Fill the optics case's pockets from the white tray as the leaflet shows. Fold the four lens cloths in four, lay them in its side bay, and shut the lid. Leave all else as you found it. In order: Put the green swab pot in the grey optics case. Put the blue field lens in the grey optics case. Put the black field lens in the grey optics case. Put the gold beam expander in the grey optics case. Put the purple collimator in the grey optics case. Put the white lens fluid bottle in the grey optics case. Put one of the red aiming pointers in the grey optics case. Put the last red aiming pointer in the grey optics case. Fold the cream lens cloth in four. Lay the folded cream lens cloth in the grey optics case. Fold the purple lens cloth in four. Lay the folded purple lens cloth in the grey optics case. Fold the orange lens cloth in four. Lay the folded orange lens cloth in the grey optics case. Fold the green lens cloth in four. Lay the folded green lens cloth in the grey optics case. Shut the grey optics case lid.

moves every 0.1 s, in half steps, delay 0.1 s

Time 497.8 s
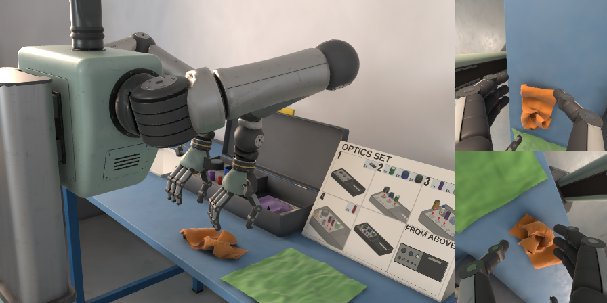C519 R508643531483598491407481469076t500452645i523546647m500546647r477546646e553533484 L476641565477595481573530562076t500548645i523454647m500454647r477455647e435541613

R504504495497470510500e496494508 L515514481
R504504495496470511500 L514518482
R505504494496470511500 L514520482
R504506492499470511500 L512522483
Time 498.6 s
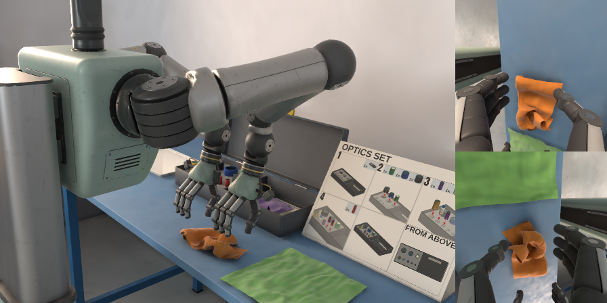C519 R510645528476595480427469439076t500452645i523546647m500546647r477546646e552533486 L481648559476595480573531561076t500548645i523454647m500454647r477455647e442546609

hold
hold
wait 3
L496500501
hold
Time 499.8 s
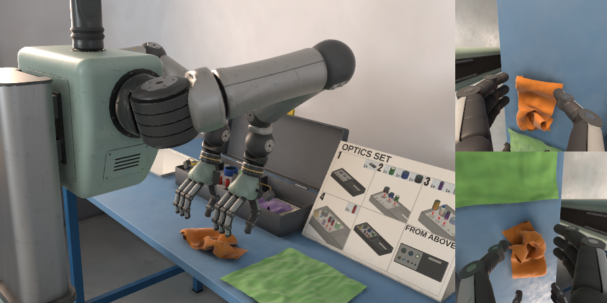C519 R510645529476595480427469439076t500452645i523546647m500546647r477546646e551534487 L481648559476595480573531561076t500548645i523454647m500454647r477455647e442547609

R494524499 L505522496
R493530501 L508524497
R493530501 L505524496
R494528499 L504522495
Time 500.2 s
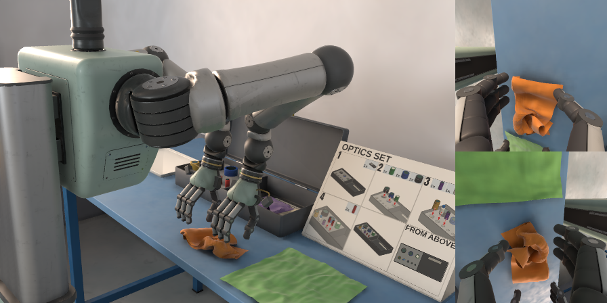C519 R509651529476595480427469439076t500452645i523546647m500546647r477546646e551537489 L482652559476595480572531561076t500548645i523454647m500454647r477455647e444549607

R494524499 L504520495
R494520499 L503518498
R494518499 L502514499
R497516500 L499510498
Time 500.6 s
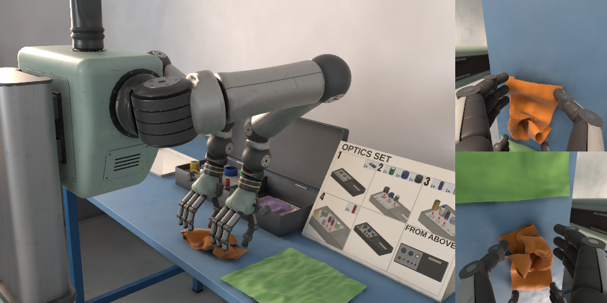C519 R508657529476595480427469439076t500452645i523546647m500546647r477546646e551542491 L484658558476595480572531561076t500548645i523454647m500454647r477455647e446553606

R497510500 L497506500
R499504498 L497506500
hold
hold
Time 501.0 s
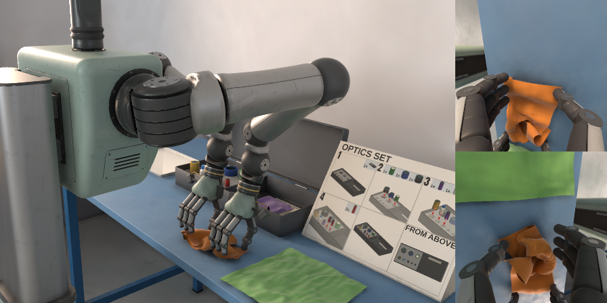C519 R508659529477595481427470439075t500453645i523546647m500546647r477546646e551543491 L484658558477595480573530562074t500547645i523454647m500454647r477455647e446553606

L492506503t500502500
L487504510t500503500
Rt500498500 L483504518
L480504523
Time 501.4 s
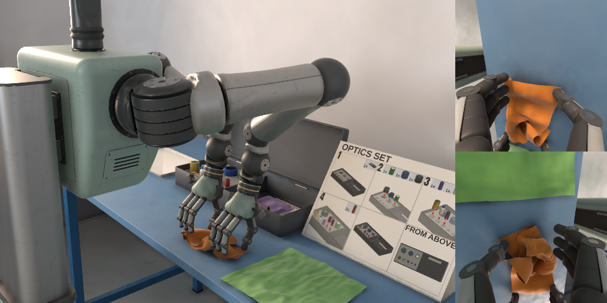C519 R508659529477595481427470439075t500453645i523546647m500546647r477546646e551543491 L483658559477595481573530561074t500546645i523454647m500454647r477455647e444553607

Rt500498501 L478504524t500504501e489494511
L480504526
Rt500497501 L480504526t500505501
L477506526t500505500
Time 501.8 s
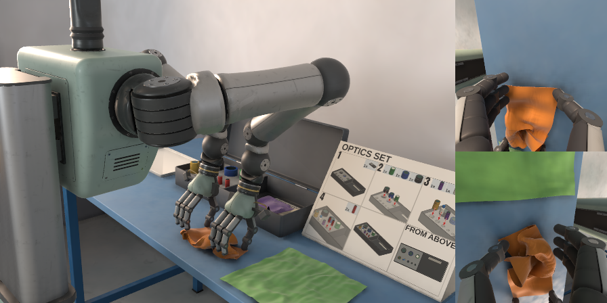C519 R508658529477595481427470439075t500453645i523546647m500546647r477546646e551543491 L480658564478595480573530561074t500546645i523454647m500454647r477455647e440551610

L477506526t500505500
Rt500497500 L478506527t500505500
R499504498 L480506526t500505500
L478506527
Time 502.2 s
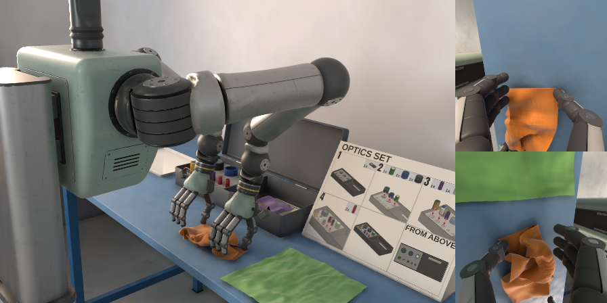C519 R508658529477595481427470439075t500453645i523546647m500546647r477546646e551543491 L477658569478596480573530561075t500547645i523454647m500454647r477455647e437551612

L478506527
L477506526t500505500
Rt500496500 L477506526
L478506524
